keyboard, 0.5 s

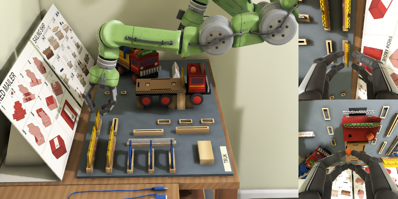R 88 630 1590, -35 94 0, -1 0 -100, 11, tips 19 -12 147, 18 14 147, -18 6 144, -18 -6 144. L -185 745 1404, -24 97 0, -97 -24 1, 18, tips 18 17 147, 18 -17 147, -18 -17 147, -18 17 147. Base. Camera 833, -1 46 89, 100 3 0

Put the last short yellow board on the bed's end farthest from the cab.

R> d21 f19 s5 x11
